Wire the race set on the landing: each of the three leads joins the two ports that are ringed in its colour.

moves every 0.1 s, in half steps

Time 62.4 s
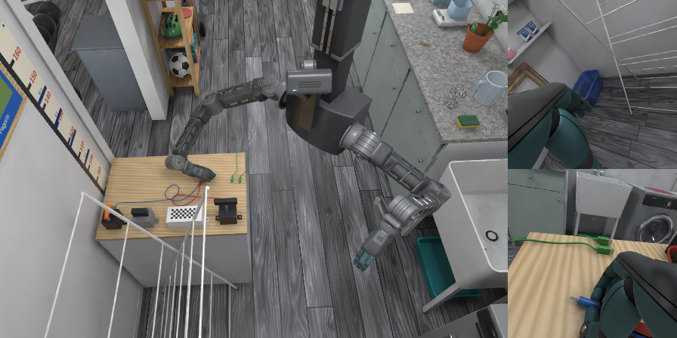C557 R434880496513593534593501462003t518532606i519556608m507543574r490540566e443818562 L594808364500600500568500573096t515512623i521394624m504394625r487393622e671812423

Rt501508497i501495497m500500497r500500497
Rt501509496i501493496r500500497
Rt501505499i501495498m500500497r500500497
R500494500t500504499m500500497r500500497
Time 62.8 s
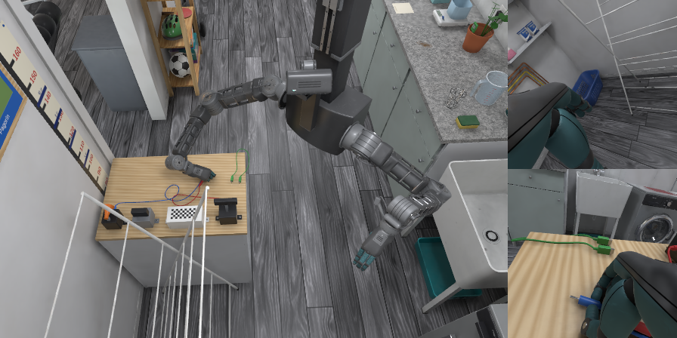C557 R434880497513593535593501462000t518535605i519556607m507543570r490540562e443818562 L594808364500600500568500573096t515512623i521394624m504394625r487393622e671812423

R500488500m500500497r500500497
R500476500m500500497r500501497
R500464500m500500497r500501497
R498450499499504502500m500500497
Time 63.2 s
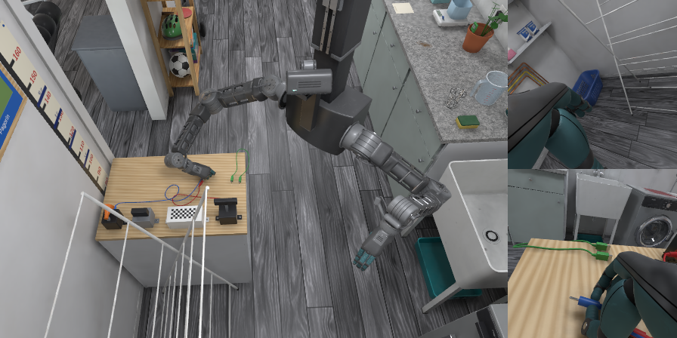C557 R434875497513593534593501462000t518535606i519556607m507543566r490541558e442817563 L594808364500600500568500573096t515512623i521394624m504394625r487393622e671812423

R498446496499510502500m500500497r500501498
R495454491502524501500e496480517
R493470486502538501500m500501498r500501499e498482524
R490484484502552501500e502484535
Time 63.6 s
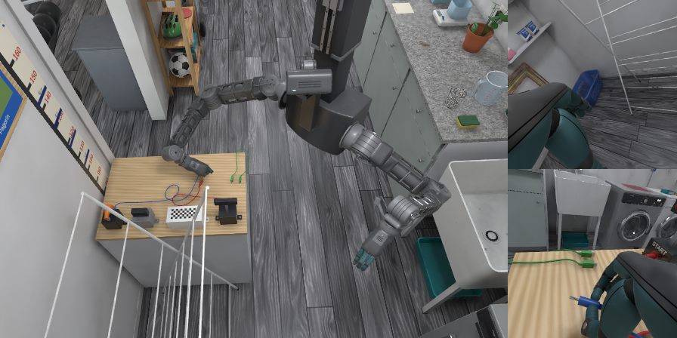C557 R433866494518593531583502445001t518535606i519556607m507544563r490542556e441813566 L594808364500600500568500573096t515512623i521394624m504394625r487393622e671812423

R491494482502562501500
R491500479502566501500
R490502478500568503500t501505497m500501500
R488502480500568503500t501506497i501493497
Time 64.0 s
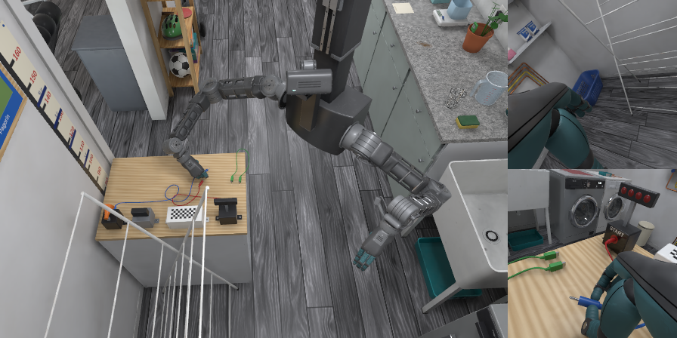C557 R431866490530593521550504413001t518535606i519556607m507545563r490543556e443811575 L594808364500600500568500573096t515512623i521394624m504394625r487393622e671812423

R490500481500568503500t501508496i501492496
R491500479502566501500t501509496i502491495
R491500479502566501500t501507497i501493496r500501499
R492500478502568501500t501504498i501496498
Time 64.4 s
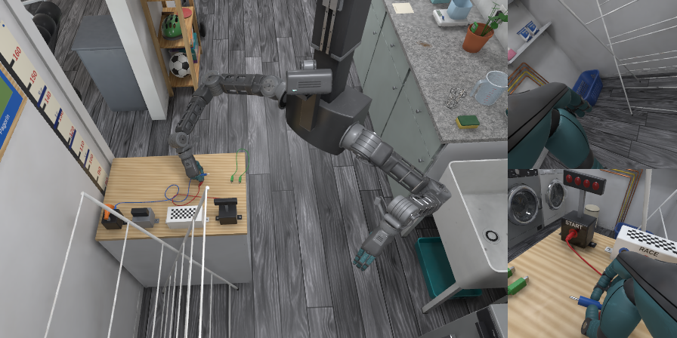C557 R430866485535593506505505400001t518535606i519556608m507545563r490543556e445808585 L594808364500600500568500573096t515512623i521394624m504394625r487393622e671812423

R491500479502568501500
R493500481503568500500t501506497i501494497
R493500481503568500500t501507497i501493496
R494500479501568498500t501508496i502492495
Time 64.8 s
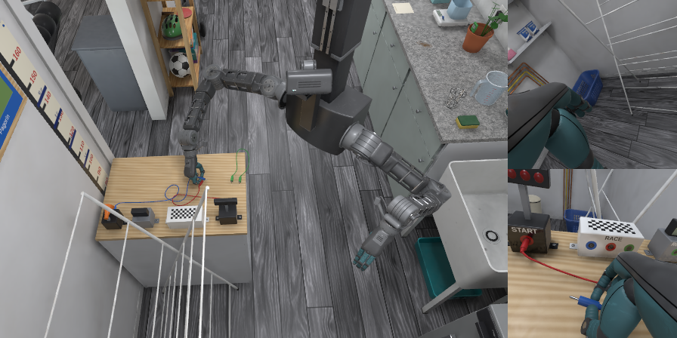C557 R428866480534594491459506409001t518535606i519556608m507545563r490544555e447804591 L594808364500600500568500573096t515512623i521394624m504394625r487393622e671812423

R495498478501568498500t501509495i502491494
R494500479503568497500t501511495i502490494
R492500478503568497500t501511494
R492502478501568498500t501512494i501488493e493512481
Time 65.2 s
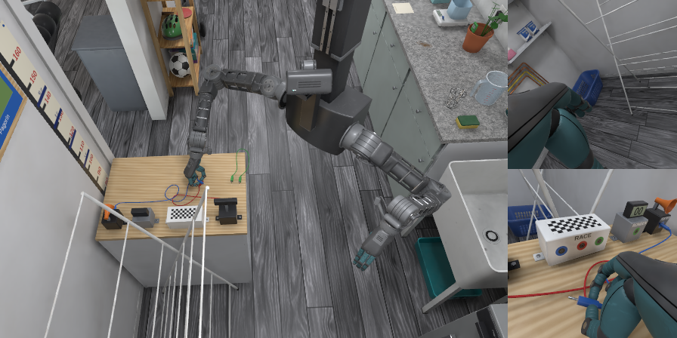C557 R427866475529593477422509438001t518535606i522556607m507545563r490544555e447804591 L594808364500600500568500573096t515512623i521394624m504394625r487393622e671812423

R494500476501568498500
R494498476501568498500
R494500476501568498500
R495506472501560498500
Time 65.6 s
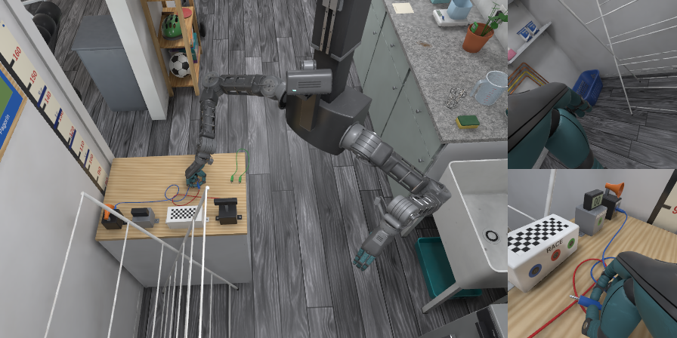C557 R425866470517593466403510480000t517535606i519555607m507545563r490544555e445809584 L594808364500600500568500573096t515512623i521394624m504394625r487393622e671812423

R497512466501550498500
R500516463501534498500t502511495i501490495
R500520463500520500500t502507497i500494497
R499520470t502505498i501495498
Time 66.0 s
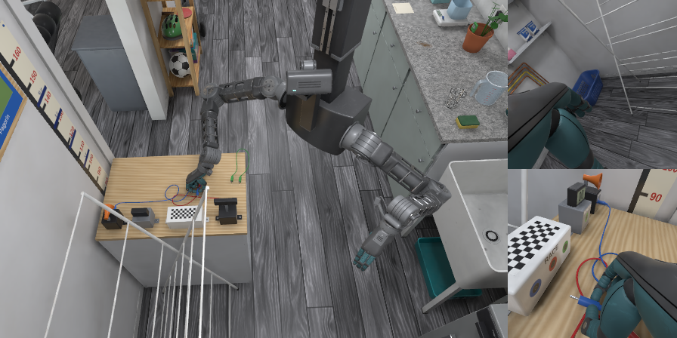C557 R425869463510593464401511501001t518535606i519556608m507545563r490544555e444817572 L594808364500600500568500573096t515512623i521394624m504394625r487393622e671812423

R500516479i501495497
R501508490500500500500
R501502496
hold
hold
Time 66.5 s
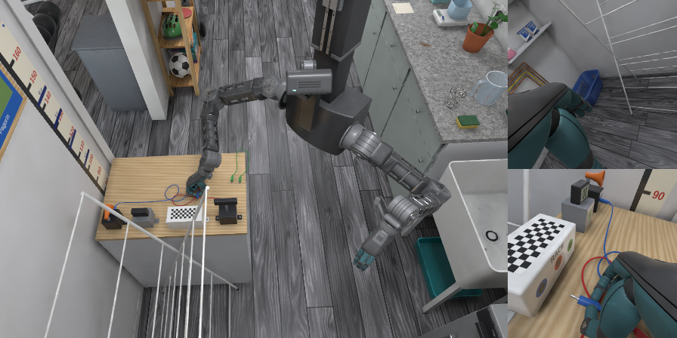C557 R425871461510593464401511501001t519534606i519556608m507545563r490544555e444819569 L594808364500600500568500573096t515512623i521394624m504394625r487393622e671812423

R498498490504500501500
R495498478510500501500
R498500462516500500500
R501502452516500500500
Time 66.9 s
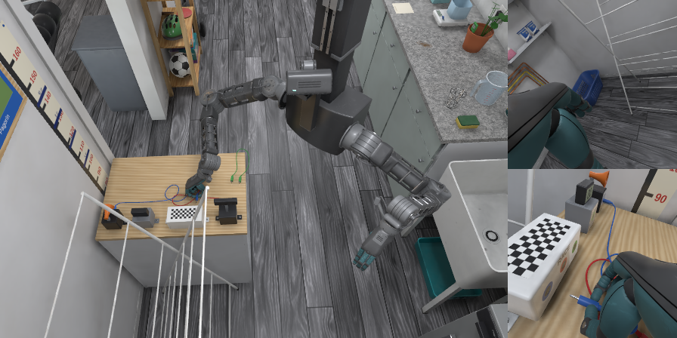C557 R424871457510595469401511502001t519534606i519556608m507545563r490544555e444820563 L594808364500600500568500573096t515512623i521394624m504394625r487393622e671812423

R505504457513500500500e499504439
R503502471508500499500
R501500483
R501500490
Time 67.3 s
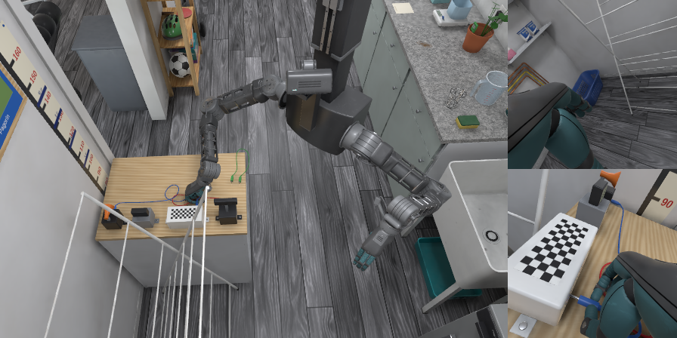C557 R424871451510596476401511503001t518535606i519556608m507545563r490544555e444821553 L594808364500600500568500573096t515512623i521394624m504394625r487393622e671811423

Rt500507497i501494497
Rt501508496i502493496
Rt502509496i502491496
Rt502510495i502490494
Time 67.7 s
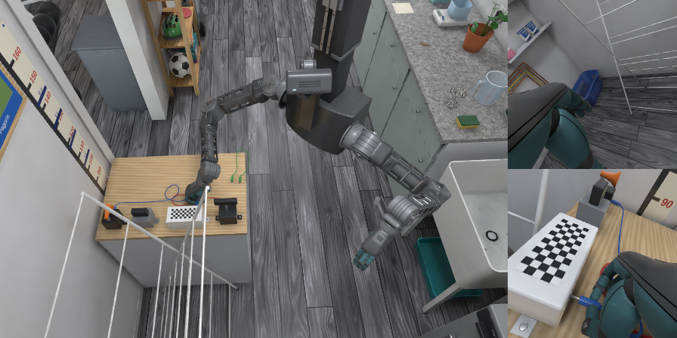C557 R424871451510596476401511503001t518535606i520556608m507545563r490544555e444821553 L594808364500600500568500573096t515512623i521394624m504394625r487393622e671812423

Rt502511495i501489493
Rt502512494i501487492
R500498500499500502500
R498498506
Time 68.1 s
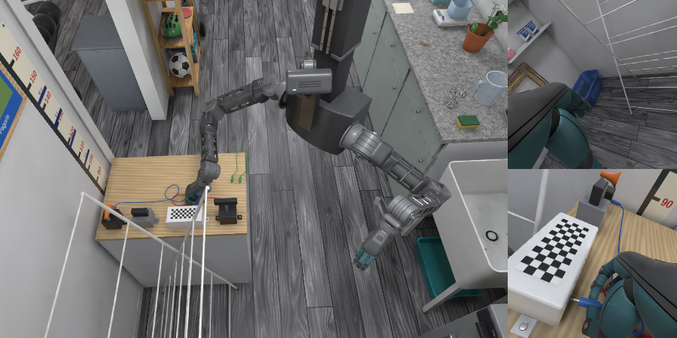C557 R424871451510596476401511503000t517535606i521556608m507545563r490544555e444821553 L594808364500600500568500573096t515512623i521394624m504394625r487393622e671812423

R498500509499502502500
R499502510t503509496i500491495
R501502508t502505497i499494496
hold
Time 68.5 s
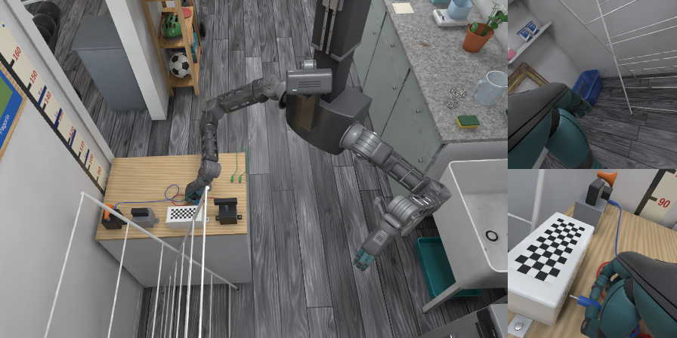C557 R424871452509596475401510504001t519535606i520555608m507545563r490544555e444821555 L594808364500600500568500573096t515512623i521394624m504394625r487393622e671812423

Ri500494497
Ri501495497
R500500500498498499500
R498502499494492498500
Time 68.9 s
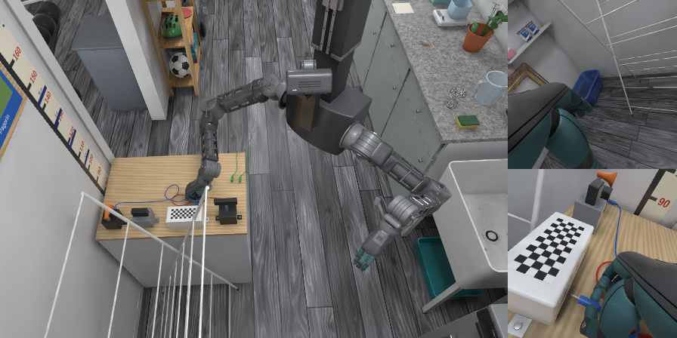C557 R424871452510596475401511503001t519534606i519555608m507545563r490544555e444821555 L594808364500600500568500573096t515512623i521394624m504394625r487393622e671812423

R497504497491488498500
R498502493491488498500
R502502488494492498500
R503500487
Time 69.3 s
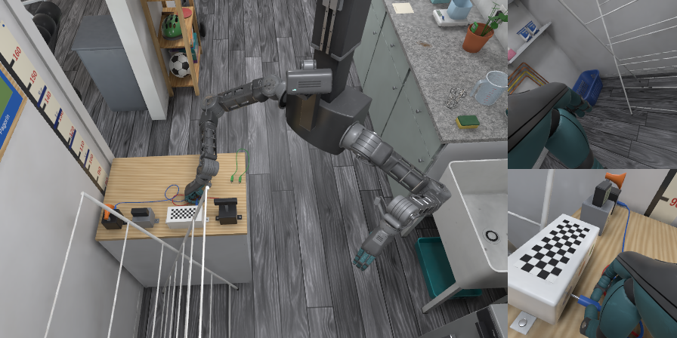C557 R424872451513595471401512495001t519534606i519555608m507545563r490544555e444821558 L594808364500600500568500573096t515512623i521394624m504394625r487393622e671812423

R502500488
R502498491t501507498i501494497
Rt501508497i502493496
Rt501509496i502492495
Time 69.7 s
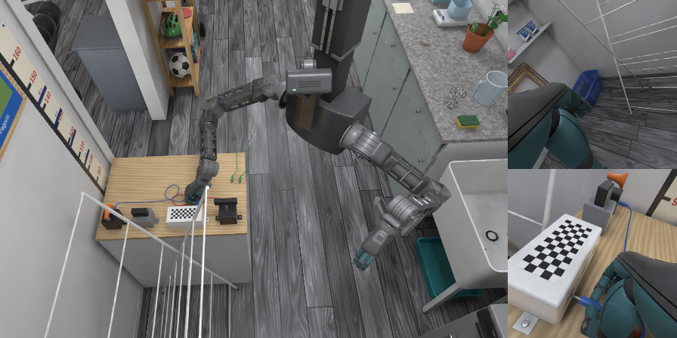C557 R424872450513595471401512495001t518535606i519556608m507545563r490544555e444821557 L594808364500600500568500573096t515512623i521394624m504394625r487393622e671812423

Rt502510495i502490494
Rt502511495i502488493
Rt502512494i501487492
R500498500499500502500
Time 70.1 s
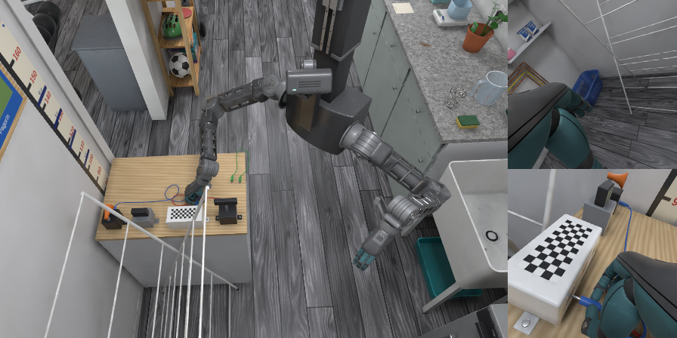C557 R424872450513595471401512495000t518535606i519556608m507545563r490544555e444821557 L594808364500600500568500573096t515512623i521394624m504394625r487393622e671812423

R498498506
R498500509499502502500
R499504510t502508496i499491494
R501504508t502505498i499494496
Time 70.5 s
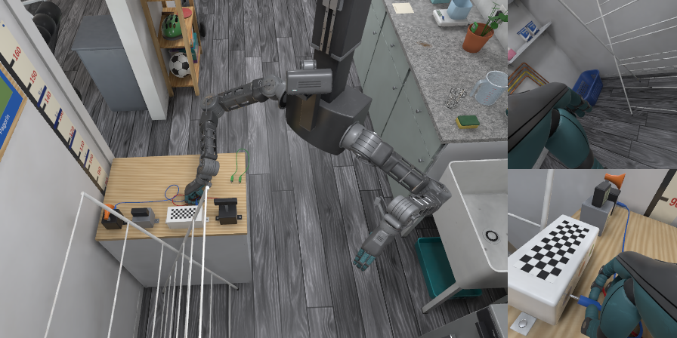C557 R424872452512595470401511496000t518535606i520556608m507545563r490544555e444821559 L594808364500600500568500573096t515512623i521394624m504394625r487393622e671812423

hold
hold
hold
R501494498506500500500
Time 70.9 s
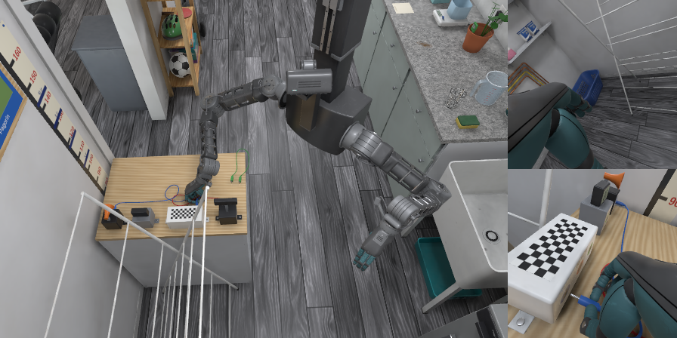C557 R424872452512595470401511496001t519535606i520556608m507545563r490544555e444821559 L594808364500600500568500573096t515512623i521394624m504394625r487393622e671812423

R503490497513500500500
R503490490513500500500
R504494485508500499500
R503496487
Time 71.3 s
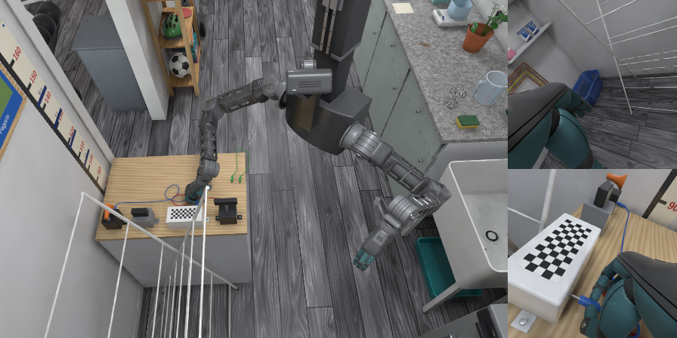C557 R425871451512596477401512497001t519535606i520556608m507545563r490544555e443821554 L594808364500600500568500573096t515512623i521394624m504394625r487393622e671812423

R502498491503502500500
hold
Rt501506497
R500500497t501508497i501492496
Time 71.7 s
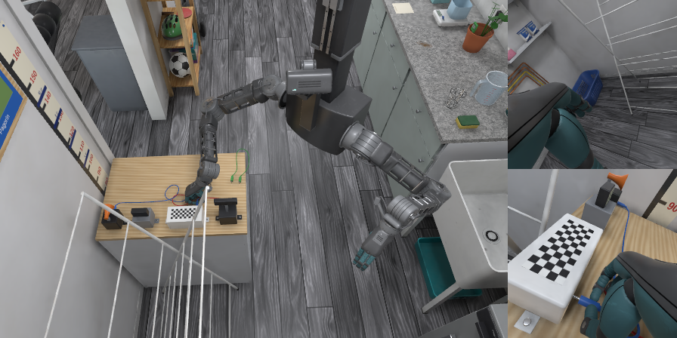C557 R425871450512597478401512498001t519535606i520556608m507545563r490544555e444821552 L594808364500600500568500573096t515512623i521394624m504394625r487393622e671812423

Rt501509496i501491495
R500500497497500500500t502513494i502488492r500499501
R500500497493500502500t503521487i504481485m500499501r500499502
R497502497489500501500t505528479i507475478
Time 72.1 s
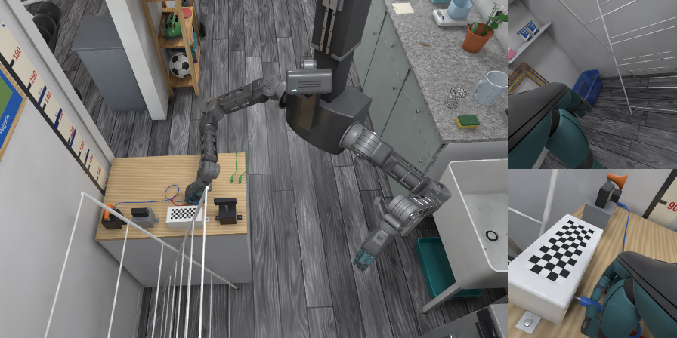C557 R425871450512596476401511498000t518535606i519555608m507545563r490543556e444821553 L594808364500600500568500573096t515512623i521394624m504394625r487393622e671812423

R499502492489500501500t505528479r500501500
R500500484492502501500t505529479i507474477m500501500
R501498477r500500499
R499498476
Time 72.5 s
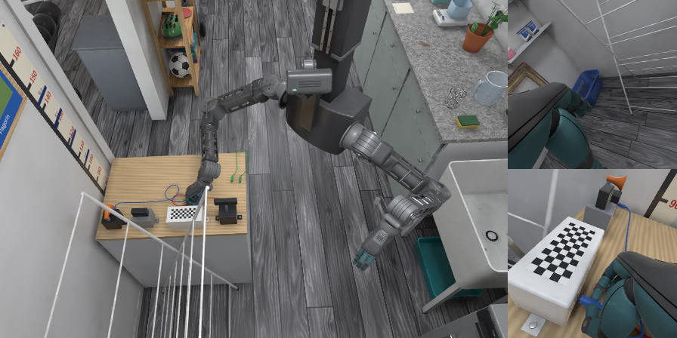C557 R425871448511595471401511498000t518536606i519556608m507545563r490543556e444822554 L594808364500600500568500573096t515512623i521394624m504394625r487393622e671812423

R501494474498502499500
R501494474500504500500
hold
R500496482497500500500
